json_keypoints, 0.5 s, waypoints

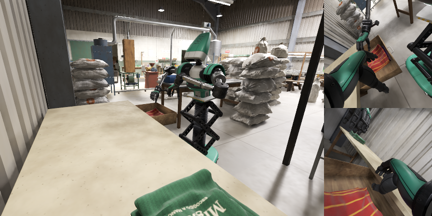R 414 -194 873, 41 47 -78, 50 61 62, 34, tips 15 22 125, 21 71 126, 4 71 125, -13 72 122, -28 74 109. L 334 32 952, -5 -3 -100, 1 100 -3, 96, tips 15 12 123, 21 -106 124, 4 -106 125, -13 -107 122, -28 -104 102. Base. Camera 1115 1188 1268, -47 -83 -29, -87 49 1
{"right": {"points": [365.1, -250.2, 967.1, 400.9, -210.8, 856.3, 427.7, -178.0, 889.7], "thumb": [14.7, 22.3, 124.5], "index": [20.8, 71.1, 125.6], "middle": [4.0, 71.4, 125.0], "ring": [-12.5, 72.2, 121.7], "little": [-27.7, 74.2, 109.3]}, "left": {"points": [339.7, 35.7, 1071.8, 334.1, 90.5, 950.5, 333.5, -25.5, 953.6], "thumb": [15.3, 12.2, 123.0], "index": [21.3, -105.8, 124.2], "middle": [3.8, -106.3, 125.5], "ring": [-12.7, -107.2, 121.6], "little": [-27.9, -104.5, 102.0]}, "base": [0.0, 0.0, 0.000]}

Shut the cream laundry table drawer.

{"right": {"points": [234.9, -244.7, 922.3, 314.3, -218.7, 832.0, 342.8, -207.2, 876.7], "thumb": [14.7, 22.0, 124.5], "index": [20.8, 71.3, 125.6], "middle": [4.0, 71.8, 125.8], "little": [-27.7, 74.0, 109.3]}, "left": {"points": [340.0, 92.3, 1081.4, 334.2, 147.3, 960.2, 333.5, 31.3, 963.1], "thumb": [15.3, 12.7, 123.6], "index": [21.2, -105.7, 124.8], "middle": [3.8, -106.5, 125.4], "ring": [-12.6, -107.1, 121.6], "little": [-27.8, -104.7, 102.5]}, "base": [0.0, 0.2, 0.000]}
